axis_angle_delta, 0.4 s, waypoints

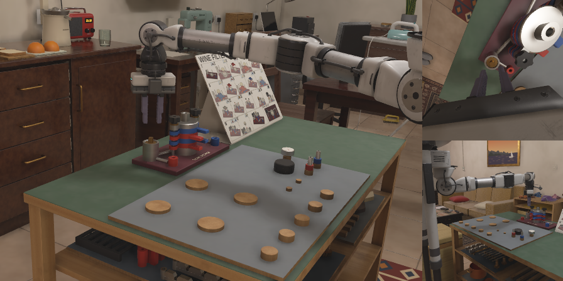R 921 71 132, 0 0 -100, -56 -83 0, 26. Base. Camera -31 969 497, 61 -73 -31, -76 -65 6

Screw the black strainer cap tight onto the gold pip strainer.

position: -3.9 -3.0 8.8; rotation: 0.00 0.02 1.00 16.3; gripper: 6.6
base: 0.0 0.0 0.0
